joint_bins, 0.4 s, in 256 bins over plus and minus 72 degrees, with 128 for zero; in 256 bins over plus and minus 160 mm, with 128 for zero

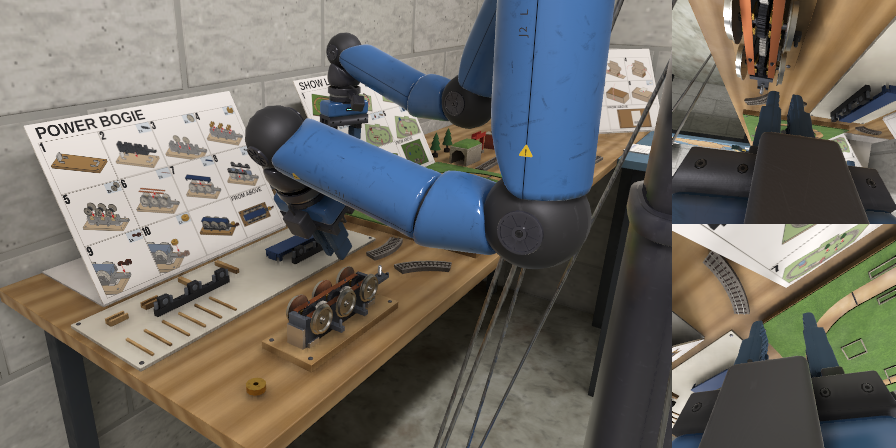R joints 24 14 93 0 -108 16, 480 -398 117, 0 0 -100, -64 -76 0, 40. L joints -13 -11 114 34 -103 94, 323 38 106, -15 -52 -84, 96 -28 0, 12. Torso joints 818. Base. Camera 33 772 460, 34 -86 -37, -93 -37 0

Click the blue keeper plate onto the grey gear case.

128 128 128 128 128 128 108 108 148 108 125 138 144 122 128 128 128 128
